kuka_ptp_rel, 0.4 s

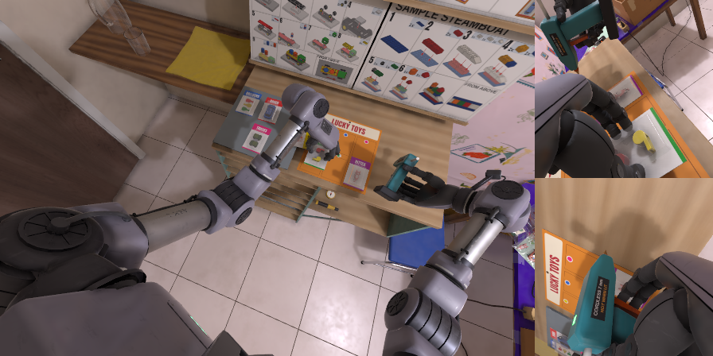R joints 47 2 55 53 -96 94, 651 -90 144, -1 100 -3, 9 -3 -100, 44, tips 14 22 124, 23 80 126, 5 81 125, -13 74 122, -34 75 109. L joints 32 -4 81 31 -98 -61, 577 138 74, -1 0 -100, -31 95 0, 37, tips 15 -21 124, 23 -73 125, 5 -73 125, -12 -43 56, -28 -40 51. Torso joints 457. Base. Camera 202 37 744, 27 24 -93, 66 -75 0

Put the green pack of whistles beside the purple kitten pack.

R: PTP_REL {A1 -0.10, A2 -0.06, A3 0.14, A4 -0.01, A5 0.00, A6 0.07}
R: GRIP(40.8)
L: PTP_REL {A1 3.06, A2 -6.08, A3 -10.12, A4 -6.28, A5 7.49, A6 -1.19}
L: GRIP(22.4)
